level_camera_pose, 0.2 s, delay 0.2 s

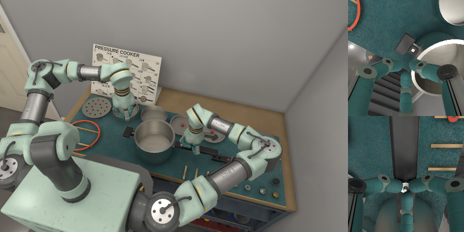R 149 869 541, 4 100 -1, -69 2 -73, 11, tips 0 -14 133, 13 6 133, -10 8 133. L -164 749 621, 0 100 0, 66 1 75, 13, tips 0 15 147, 12 -7 146, -12 -7 146. Base. Camera 976, 5 76 64, 100 -7 0
R537717385504600499431502427011t500500500i500500500m500500500 L459687405500600500566501575013t500500500i500500500m500500500 B500500500

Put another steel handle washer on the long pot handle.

R537717385504600499431502427014t500497500i502501500m498501500
